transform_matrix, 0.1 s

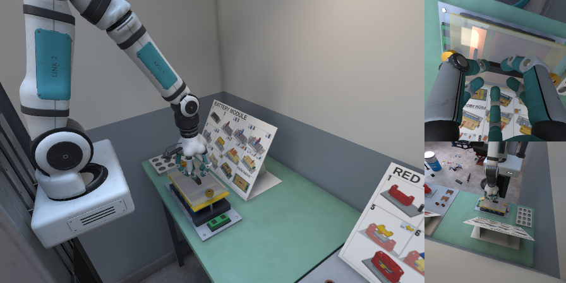R 394 43 159, 0 1 -100, 61 79 0, 40, tips 0 -28 146, 26 -9 146, 16 22 147, -16 23 147, -26 -9 146. Base. Camera 161 -600 656, 38 78 -49, 87 -48 -10
matrix: -0.790 0.613 -0.002 0.394 0.613 0.790 0.005 0.043 0.005 0.003 -1.000 0.159; gripper: 0.040; thumb: 0.000 -0.028 0.146; index: 0.026 -0.009 0.146; middle: 0.016 0.022 0.147; ring: -0.016 0.023 0.147; little: -0.026 -0.009 0.146
base: 0.000 0.000 0.000

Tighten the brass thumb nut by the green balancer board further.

matrix: -0.966 0.259 0.001 0.395 0.259 0.966 0.003 0.025 0.000 0.003 -1.000 0.158; index: 0.026 -0.009 0.147; middle: 0.017 0.022 0.147
